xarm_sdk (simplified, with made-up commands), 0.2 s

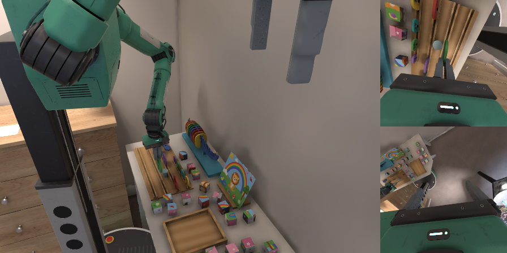R 420 -551 800, 0 0 -100, 0 -100 0, 110. L 237 168 122, 0 0 -100, -94 -34 0, 5. Base. Camera 292 -847 889, 8 85 -52, 99 -11 -2
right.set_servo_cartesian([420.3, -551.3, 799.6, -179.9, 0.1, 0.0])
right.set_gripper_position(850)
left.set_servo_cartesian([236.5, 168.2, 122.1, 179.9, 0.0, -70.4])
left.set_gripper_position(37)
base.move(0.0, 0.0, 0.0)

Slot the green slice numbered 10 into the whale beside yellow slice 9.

right.set_servo_cartesian([420.3, -551.0, 799.8, -179.9, 0.2, 0.0])
left.set_servo_cartesian([243.7, 173.3, 156.6, 179.8, 0.0, -61.4])
left.set_gripper_position(0)
base.move(0.1, -0.1, 0.0)
